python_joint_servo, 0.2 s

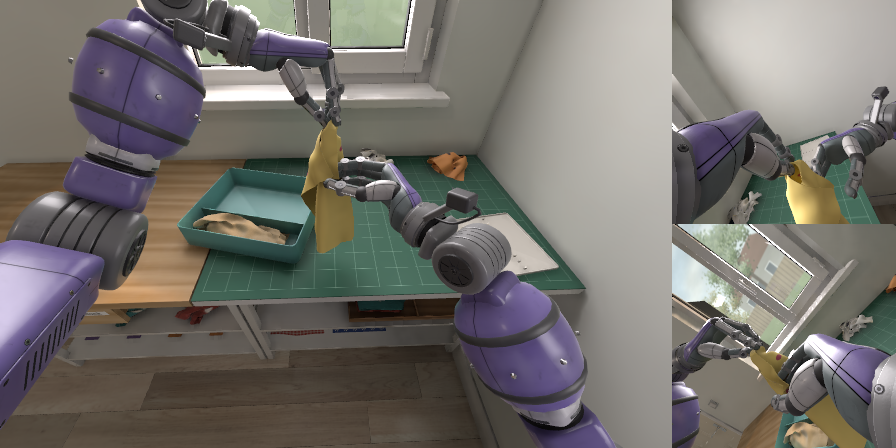R joints 40 20 -21 125 36 -38 85, 509 15 281, 21 98 0, 98 -21 0, 24, tips 15 27 125, 21 66 125, 4 67 125, -13 67 122. L joints 92 20 -25 83 87 -87 -20, 562 25 353, -2 -41 -91, -35 86 -38, 0, tips 16 -38 125, 23 -51 126, 3 -46 125, -13 -47 122. Torso joints 430. Base. Head 2 45. Camera 168 3 515, 71 3 -71, 4 -100 0
right.servo_j([0.694, 0.344, -0.372, 2.184, 0.635, -0.659, 1.480])
right.gripper.move(0.024)
right.move_thumb(0.015, 0.027, 0.125)
right.move_index(0.021, 0.066, 0.125)
right.move_middle(0.004, 0.067, 0.125)
right.move_ring(-0.013, 0.067, 0.122)
left.servo_j([1.608, 0.354, -0.440, 1.444, 1.516, -1.517, -0.352])
left.gripper.move(0.000)
left.move_thumb(0.016, -0.038, 0.125)
left.move_index(0.023, -0.051, 0.126)
left.move_middle(0.003, -0.046, 0.125)
left.move_ring(-0.013, -0.047, 0.122)
torso.move(0.430)
base.move(0.000, 0.000, 0.000)
head.move(0.036, 0.784)

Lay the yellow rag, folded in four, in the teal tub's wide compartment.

right.servo_j([0.696, 0.319, -0.382, 2.181, 0.610, -0.670, 1.481])
right.move_thumb(0.015, 0.027, 0.124)
left.move_thumb(0.020, -0.075, 0.107)
left.move_index(0.018, -0.028, 0.115)
left.move_middle(0.005, -0.037, 0.119)
head.move(0.034, 0.784)
